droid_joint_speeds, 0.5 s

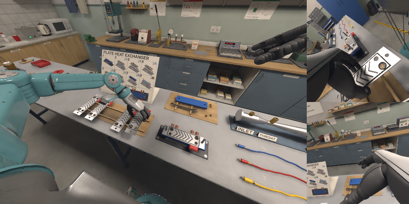R joints 96 45 -41 124 -103 87 -72, 456 -98 419, 14 78 -61, 97 -24 -9, 96, tips 15 -12 123, 21 106 124, 4 106 125. L joints 91 66 -97 108 116 -54 -59, 425 227 67, 1 -3 -100, -3 100 -3, 51, tips 15 -14 124, 21 -80 125, 4 -80 125. Torso joints 299. Base. Head 22 44. Camera 148 31 498, 67 27 -69, 38 -93 0

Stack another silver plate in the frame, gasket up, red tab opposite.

[0.00, 0.00, 0.00, 0.00, 0.00, 0.00, 0.00, 0.00, 0.000, 0.000, 0.000, 0.000, 0.000, 0.000, 0.000, 0.000, 0.000, 0.09, 0.19, 0.06, 0.48, -0.40, 0.50, 0.87, 0.62, 0.000, 0.000, 0.000, 0.000, 0.000, 0.000, 0.000, 0.000, 0.000, 0.000, 0.000, 0.000, 0.000, 0.00, 0.00]
